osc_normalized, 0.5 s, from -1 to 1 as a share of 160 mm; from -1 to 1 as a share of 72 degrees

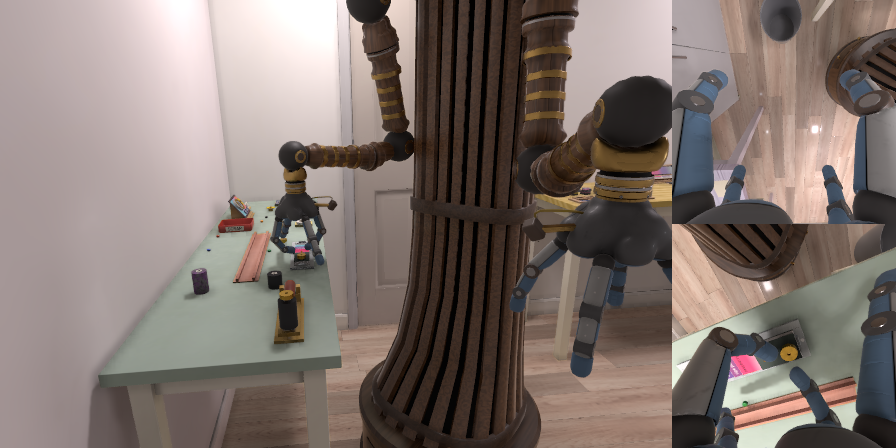R 340 -315 45, 0 0 -100, 94 -34 0, 30, tips 0 -25 163, 142 0 161, 0 25 163, -143 0 161. L 492 466 146, 0 0 -100, 0 -100 0, 195, tips 0 110 179, 110 0 179, 0 -110 179, -110 0 179. Base. Camera 1095 537 445, -71 -65 -27, -67 74 -4

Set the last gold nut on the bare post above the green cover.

[-0.164, -0.313, 0.072, 0.001, -0.001, 0.455, 0.69, 0.000, 0.000, 0.000, 0.000, 0.000, 0.000, 0.000, 0.000, 0.000, 0.000, 0.000, 0.000, 0.000, 0.000, 0.000, 0.000, 0.000, 0.000, -1.00, 0.000, 0.000, 0.000, 0.000, 0.000, 0.000, 0.000, 0.000, 0.000, 0.000, 0.000, 0.000, 0.000, 0.000, 0.000]
